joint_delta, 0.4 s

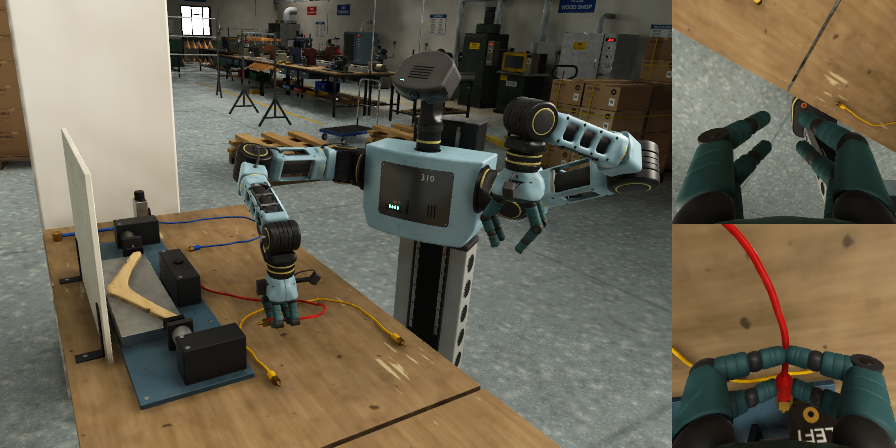R joints 98 33 -111 92 96 -74 4, 500 -137 836, 0 -1 -100, 60 80 -1, 0, tips 19 -5 106, 19 7 107, -19 12 107, -19 -12 107. L joints 151 63 -121 105 -59 107 -51, 395 308 1121, 0 0 -100, 0 -100 0, 28, tips 19 22 131, 19 -22 131, -19 -22 131, -19 22 131. Torso joints 629. Base. Camera 1346 497 1466, -81 -48 -34, -52 85 4

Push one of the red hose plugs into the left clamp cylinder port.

R464446490400496533365500t500514487i500479477m500477477r500523477 L500502500502500500500501t500500500i500500500m500500500r500500500 T501 B500500500
